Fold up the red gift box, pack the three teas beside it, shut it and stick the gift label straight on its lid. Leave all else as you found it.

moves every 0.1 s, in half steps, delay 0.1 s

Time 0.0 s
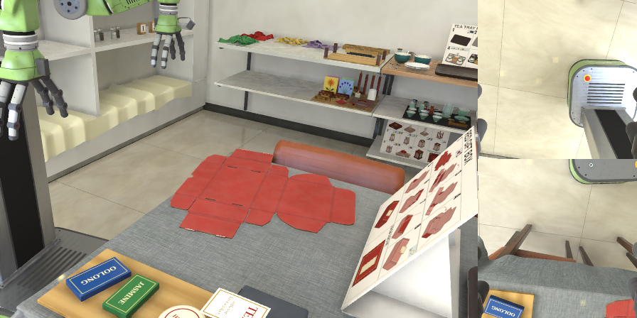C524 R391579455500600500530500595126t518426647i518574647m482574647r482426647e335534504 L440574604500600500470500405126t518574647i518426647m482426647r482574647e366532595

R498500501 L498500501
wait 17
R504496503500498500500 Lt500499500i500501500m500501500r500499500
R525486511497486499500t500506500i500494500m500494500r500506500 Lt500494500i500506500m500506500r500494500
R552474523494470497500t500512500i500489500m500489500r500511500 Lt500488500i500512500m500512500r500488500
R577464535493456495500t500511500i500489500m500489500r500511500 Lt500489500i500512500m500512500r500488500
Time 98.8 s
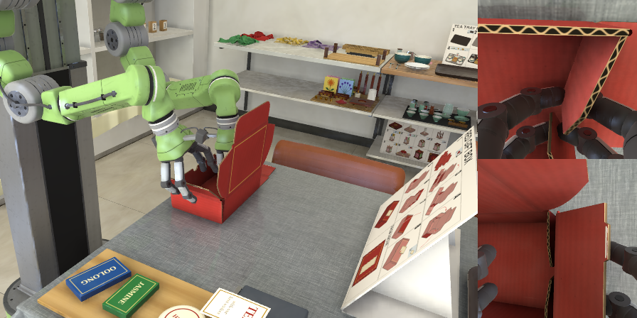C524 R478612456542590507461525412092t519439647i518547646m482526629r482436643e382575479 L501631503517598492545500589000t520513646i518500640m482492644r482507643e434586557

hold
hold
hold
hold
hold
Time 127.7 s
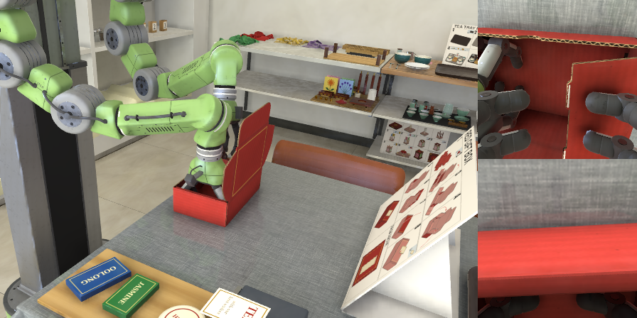C524 R484637466500600500410500544031t519477630i518524630m482523630r482477630e408579477 L491611492502596471540526588042t518529630i518471631m482470631r482530631e436582556

L540498583t500501500
L531508563
Ri500502505 L516506532
Rt499499501
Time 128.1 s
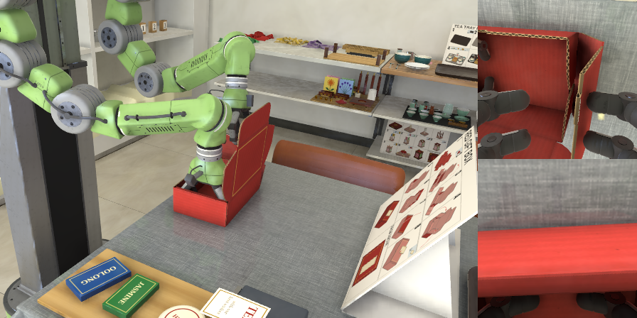C524 R484637466500600500410500544031t519477630i518524630m482523630r482477630e408579477 L498608508502595470540526588043t519530630i518471631m482470631r482530631e436581560

hold
hold
Rm500505504
Rr500500502 L502502499
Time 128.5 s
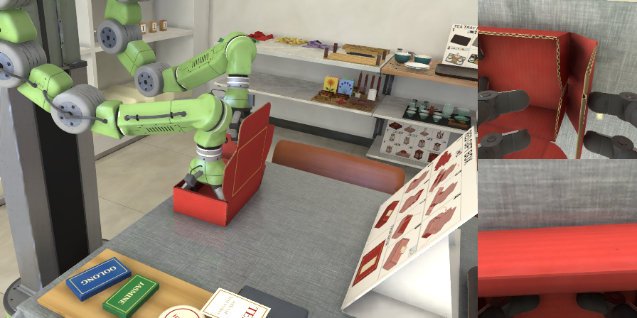C524 R484636466500600500410500544030t518477631i518523630m482523630r482477630e408579477 L499608510502596471540526588043t519530630i518471631m482470631r482530631e436580560

L503502501
L503502501
hold
Ri500502504
Rr500500501
L504498503502502499500
L515486526506516494500
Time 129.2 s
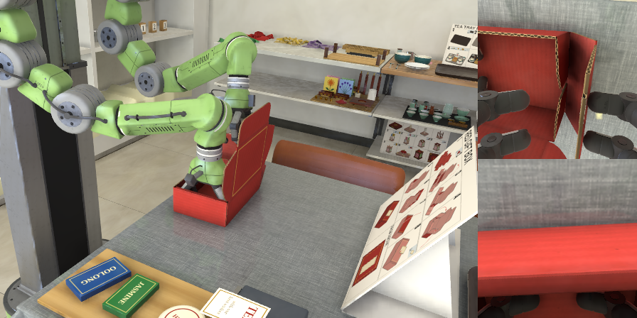C524 R484636466500600500410500544031t518477631i518524631m482523631r482477631e408579477 L500609510502596471540526588043t519530630i518471631m482470631r482530631e437581560

L527472549511536487500
L534470557514566480500
L536478551516592480500
L532488541514606480500
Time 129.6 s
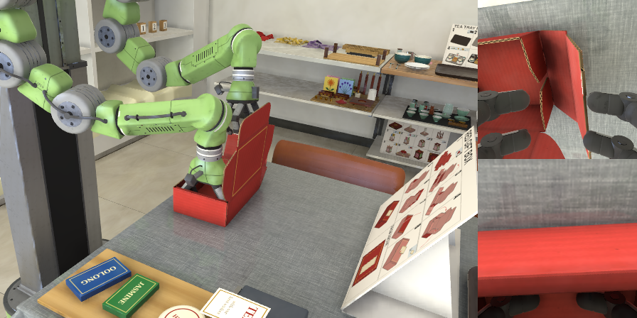C524 R484636466500600500410500544031t518477631i518524631m482523631r482477631e408579477 L504604519503597476563516576043t519530630i518471631m482470631r482530631e438575561

Rt501499500m500505503 L529496534511610482500
L526500529509610483500
L523502524507610484500
Ri500501504 L520504523505610484500
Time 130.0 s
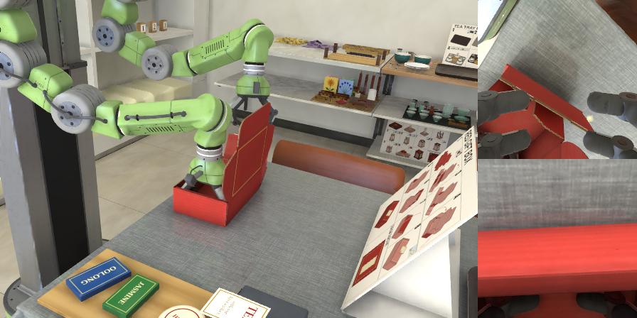C524 R484636466500600500410500544031t519477631i518524631m482523631r482477631e408579477 L510603527500599483600501509043t519530630i518471631m482470631r482530631e442567561

L516508525503610485500
L515510526500610484500e503494505
L514510524498612485500e506500506
L514512522498612485500e509504504
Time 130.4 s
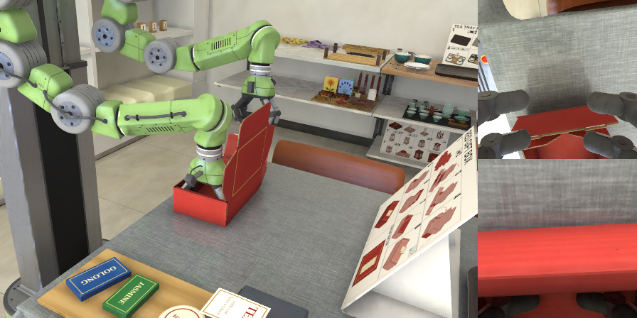C524 R484636466500600500410500544031t519477630i518524631m482523631r482477631e408579477 L513604531498599485582493443043t519530630i518471631m482470631r482530631e444562562

L513512523497610486500e509498504
L511514524496610489500e510500506
Rt499500500 L510514522496604489500e510498506
L505512513498566492500
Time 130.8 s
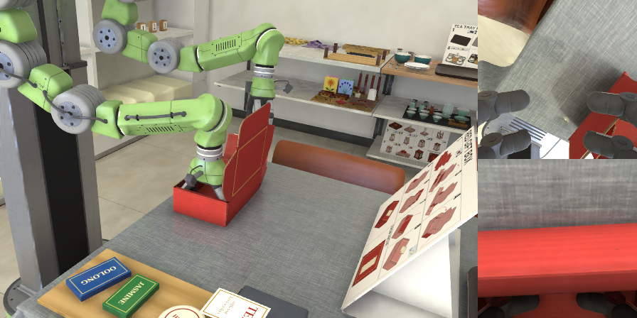C524 R484636466500600500410500544031t519476630i518523631m482523631r482477631e408579477 L516606537496599485505485401043t519530630i518471631m482470631r482530631e446562563

Rt499501500
L502500499500504500500
hold
hold
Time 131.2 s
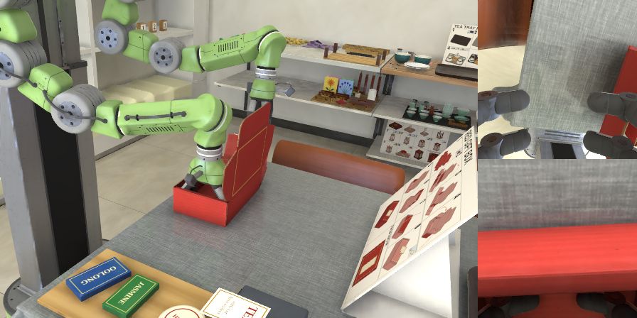C524 R484636466500600500410500544031t518477630i518523631m482523631r482477631e408578477 L517608539495599485475484404043t519530630i518471631m482470631r482530631e446562564

L497524506492518493500
L494550510484532488500
L492566509482524489500
L493564499484508493500
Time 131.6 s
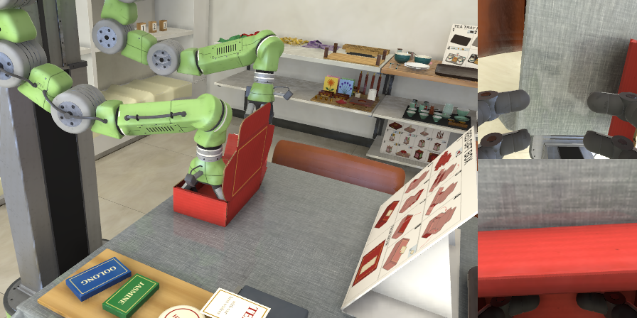C524 R484636466500600500410500544030t518477630i518523630m482523631r482477631e408578477 L516613540497598480464480409043t519530630i518471631m482470631r482530631e444565565

L490550487489500497500
L489528472
L483498457
L477478447
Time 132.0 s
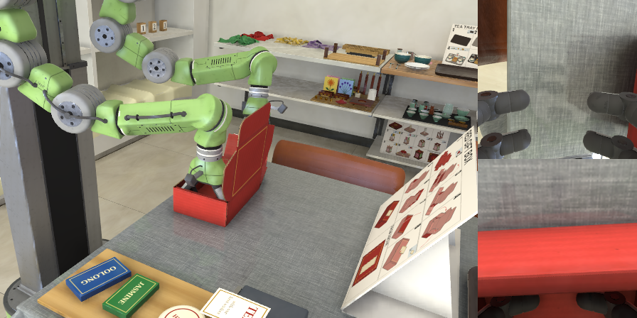C524 R484636466500600500410500544030t518477630i518523631m482523630r482477631e408578477 L514622537499596472460474412043t519530630i518471631m482470631r482530631e440571566

L474474441498498497500
L475482439497498495500
L477492439496498493500
L481500442495498491500
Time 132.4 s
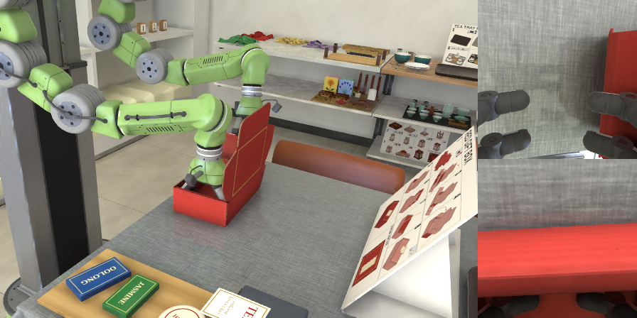C524 R484636466500600500410500544030t518477630i518523630m482523630r482477631e408578477 L509618526502596472460475412043t519530630i518471631m482470631r482530631e436572564

L483506445495498491500
L484508447495498491500
Ri500501503 L487512452497498490500
L492514457499498489500
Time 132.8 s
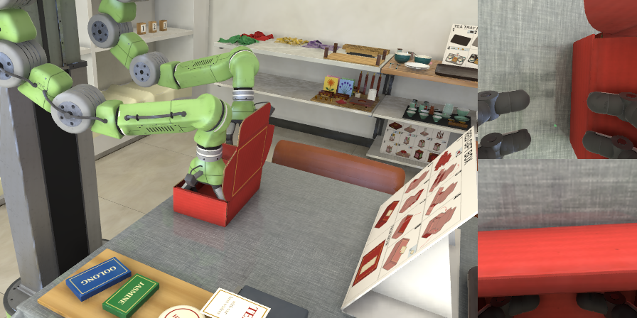C524 R484636466500600500410500544030t518477630i518523630m482523630r482477631e408578477 L506618515507595469460475412043t519530630i518471631m482470631r482529630e432574564

L491512455499496489500r500501501
L489510451498496488500r500505503
L491510455499496482500r500508505
Rt501499500 L496510464502496478500r500509505
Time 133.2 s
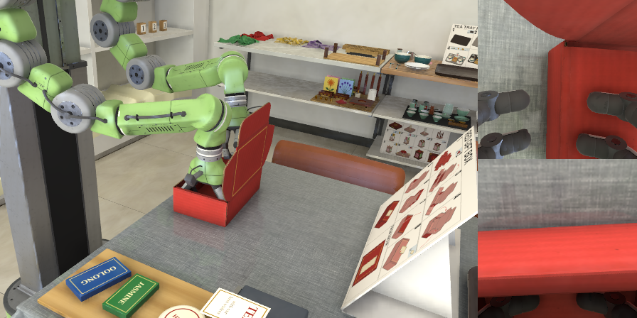C524 R484637466500600500410500544030t518477630i518523630m482523630r482477630e408578477 L503620505516593468460477412043t519530630i518471631m482470631r482524627e429577563

Rm500505504 L502512476504496475500r500507504
L508516486507496471500r500505502
Rt500500501 L511518491507496471500
Ri500501504 L510518494507498471500r500501501
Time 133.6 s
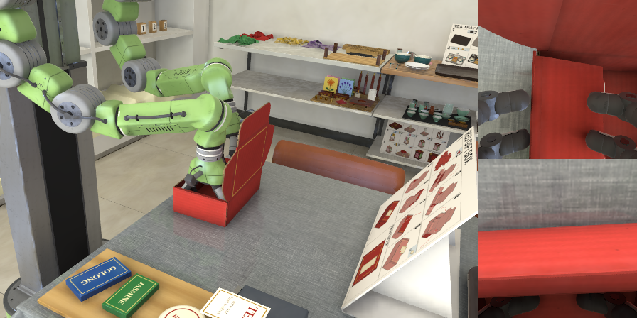C524 R484637466500600500410500544031t519477630i518523630m482523630r482477630e408579477 L504621499530591471459485410043t519530630i518471631m482470631r482532632e425579565

L510516494507500471500r500499500
L509516495506500474500r500498500
L507510496r500497499
L503506498502500495500r500496499
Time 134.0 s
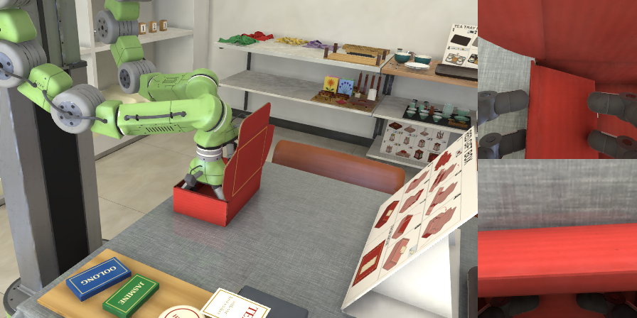C524 R484636466501600500410500544031t519477631i518523630m482523630r482477631e408578477 L506624498550583476458498409044t519530630i518470631m482470631r482534632e421582568

Lr500496499
Li500500499r500496499
L504506500t500496501r500499500
Ri500500504 L509514500499500494500t500494501i500501500
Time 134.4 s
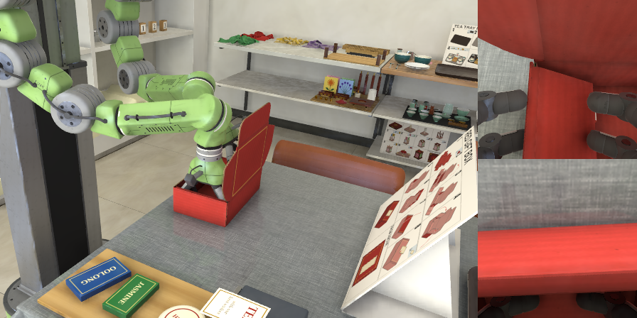C524 R484636466500600500410500544031t519477631i518523630m482523631r482477631e408578477 L506624498552582476458500409045t519530630i518469631m482469631r482533631e421582568

L513524502496500489500t500495500i500500501
L515526503495500487500t500497500
L515522503495500487500t500498500
L514518501496500489500
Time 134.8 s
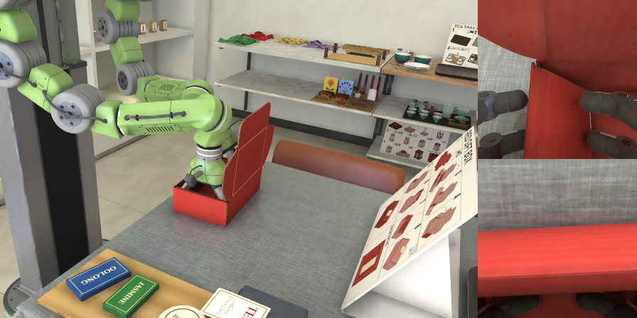C524 R484636466500600500410500544031t519477631i518523631m482523631r482477631e408578477 L509628498558577473458500409039t519524631i518469631m482470631r482533631e420584569

L513514502495500491500i500499500
Rr500501501 L513508502494500494500r500499500
Rt499500500 L512506505495500496500
L510502506493500499500
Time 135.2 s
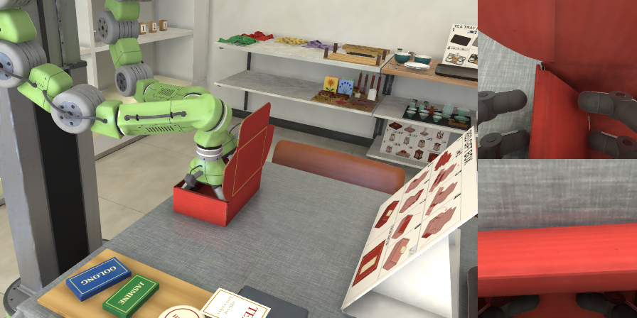C524 R484636466500600500410500544031t519477631i518523631m482523631r482477631e408578477 L511630498562573471458499409039t519523631i518468631m482470631r482535632e418585571

L508500507492500502500t500502499i500503499m500504499r500494499
L507498508492500502500t500496496i500514495m500514494r500483494
L504500507492500502500t500488493i500525489m500524488r500471488
L503500505491500505500t500483491i500528485m500527484r500467483
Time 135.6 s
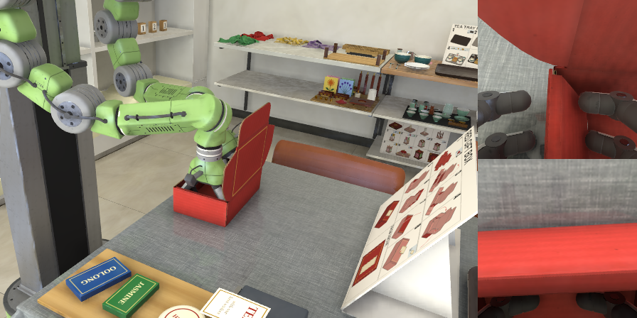C524 R484636466500600500410500544030t518477630i518523631m482523631r482477631e408578477 L512630499561572467459493409030t519521628i518476629m482478628r482528630e417585572

L503498505491500505500t500488494i500519490m500518490r500477488
Ri500501503 L503498505493500504500t500487495i500516492m500520490r500476486
Li500514493r500480488
Rt501500500 L503498501504500500500m500519490r500484490
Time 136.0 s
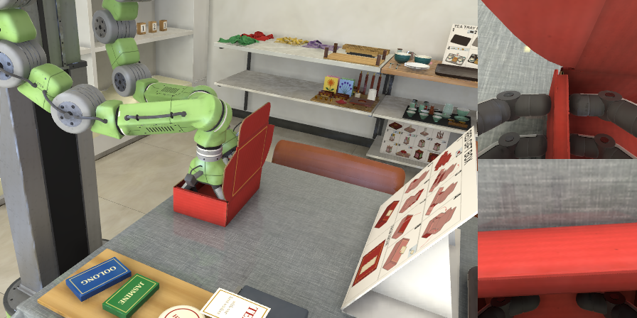C524 R484636466500600500410500544030t518477630i518523630m482523631r482477631e408578477 L512630500559571462459487410010t519514625i518488625m482486625r482514626e416585572

L502500499513500495500i500513492m500519489r500486491
Rt501500501m500506504 L503500496518498492500i500514491m500519488
L501500497520498491500
L500498496519500494500r500489493
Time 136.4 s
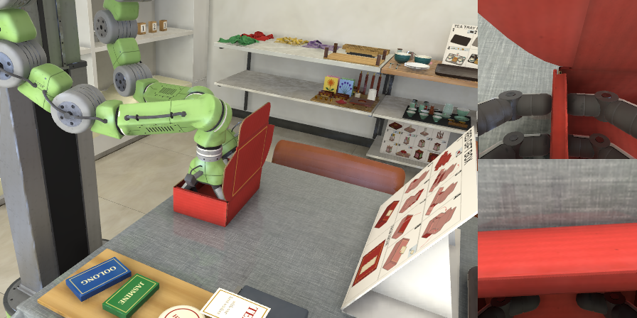C524 R484636466500600500410500544030t519477631i518523630m482523631r482477631e408578477 L512630500563571470458498409006t519511625i518489625m482489626r482510625e417585572

Rr500500501 L499498494518500495500
Li500514490r500489494
hold
Rt500499500
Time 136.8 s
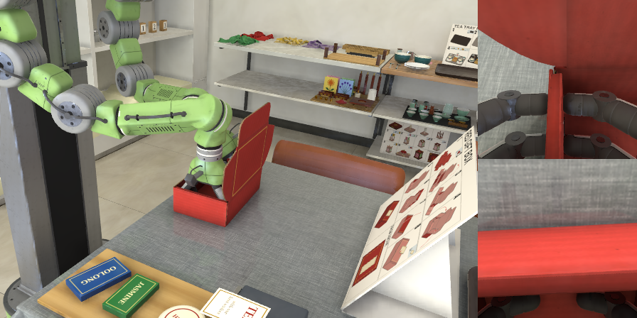C524 R484636466500600500410500544030t519478631i518524630m482523631r482477631e408578477 L512630500566572476459507409006t519510626i518488625m482490626r482512625e418585571

Li500515489
L500500496t499494497i500513492m500514489r500491496
L500504496495502496500t499498499i500508495m500509493r500497499
Rt499499501r500499501 L500510496487502493500t500501501i500503498m500505496r500502502
L501516497485502494500t500503501i500500499m500502498r500505504
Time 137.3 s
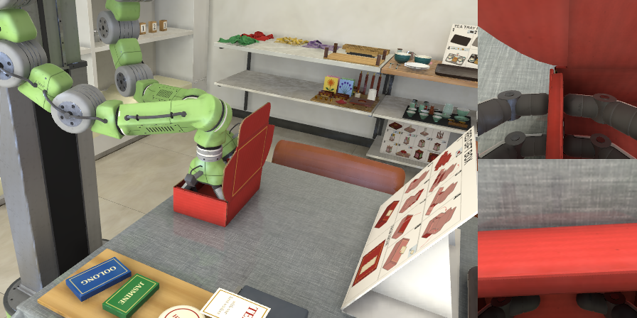C524 R484637466500600500410500544030t519477630i518523630m482523630r482477630e408578477 L513630500567570474459505409006t518511626i518488625m482490625r482512625e418585571

L499520498488500495500t500503501i500499499m500500499r500508504
L498522497493500495500t500501501i500499501m500501500r500500499
Ri500501504 L497526499495500496500t500494501i500503502m500505502r500493498
L497532499497500495500t500495500i500503502m500505502r500493498
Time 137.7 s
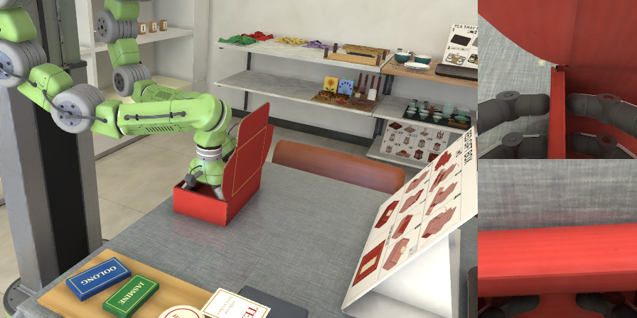C524 R484636466501600500410500544030t518477631i518523630m482523630r482477631e408578477 L513630500568566468458500409010t518513627i518487625m482487625r482516628e416586573

L498536501498498492500t500496500i500502501m500505501
L498538501497498490500t500499500i500502501r500500501
Rm500507504 L498542501i500502500m500504499
Rr500500501 L499542503i500502500
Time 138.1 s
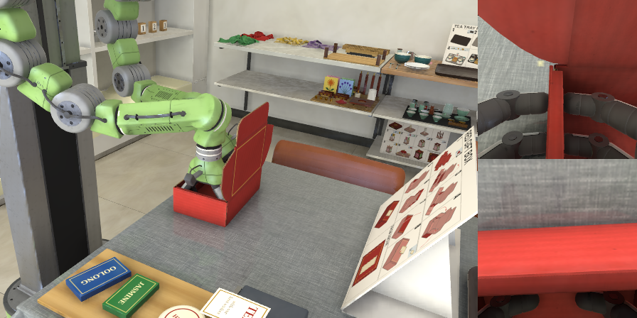C524 R484636466501600500410501544030t518477631i518523631m482522631r482477631e408578477 L513630500568566468458500409007t518509628i518487627m482487628r482511627e416586573

hold
Rt501500500m500508503 L500540504496496489500i500502500m500505499r500501500
Ri500502503
hold
Ri500503503r500501501 Li500502500m500504499
Rt500500501m500507504 Li500501500m500502500
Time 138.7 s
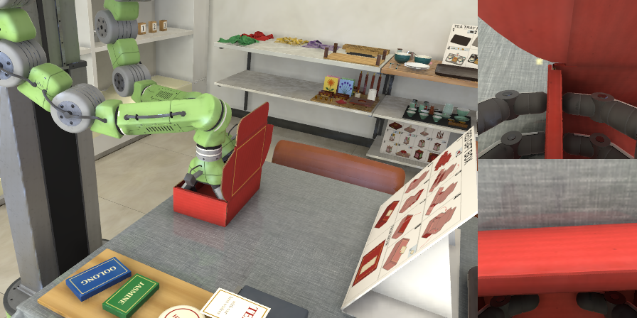C524 R484637466501600500410500544030t519477631i518523630m482523630r482477630e408578477 L512631499567567467457499410007t518509628i518486628m482486628r482512628e416586573

L500538504t500501500i500499500m500499500
Lt500502500i500499500r500501500
R495520503 L500534504t500503500i500498500m500499500r500502500
R494492506499498498500 L501516506502496492500t500503500i500498500m500498500r500503500
R494456510497498495500 L498492508504496495500t500508501i500494501m500495501r500507501
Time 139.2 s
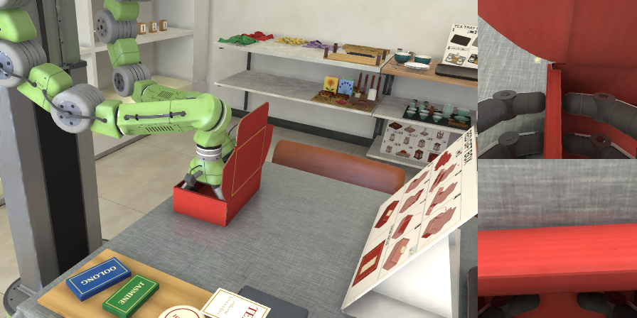C524 R484636466501600500410501544030t519477631i518523631m482524630r482477631e408579477 L512631499566567466457497410011t518511628i518484628m482484629r482513628e416586573

R499410510495498491500 L486460512502494492500t500510502i500492502m500492501r500508502
R492384507494498490500t500500499i500499498m500500499r500500499 L470430517498496492500i500494502m500494501r500507502
R469392481495508487500m500495497 L458412531496490500500t500505501i500498501m500497501
R447416452498518488500m500494496 L458408544492476509500i500500501r500503501
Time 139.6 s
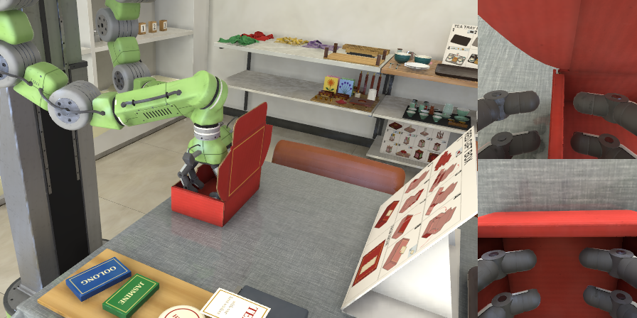C524 R484621467506600497410506543032t519477631i518525633m482530634r482478631e405576478 L510624501566568469458500409027t518521630i518477630m482478630r482520629e414584576

R438446431499524489500i500499499m500495498e473496492 L477426561483450528500e497468502
R441468428498524492500m500497499 L502452577477426545500
R447484434499522494500 L519474586474414556500
R457488448500518496500 L521484587472412557500
